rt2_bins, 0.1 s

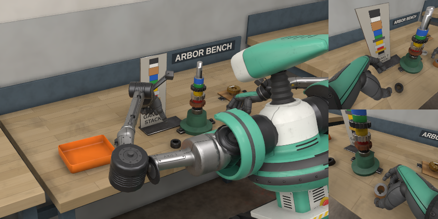R 471 -121 40, -6 49 -87, 99 14 1, 37, tips 15 11 124, 15 82 125, 6 44 74, -10 40 65, -22 39 57. L 497 192 134, -9 -49 -87, -98 19 -1, 51, tips 15 -14 124, 24 -79 125, 6 -79 125, -10 -40 66, -21 -39 59. Base. Camera -769 1017 957, 74 -49 -47, -54 -84 2

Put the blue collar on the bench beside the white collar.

0 132 131 143 128 128 124 176 128 130 128 128 126 128 128 128 128 128 128 128 128 128 128 128 128 128 128 128 128 121 128 128 128 128 128 128 128 128 128 128 128 128 128 128 128 128 128 128
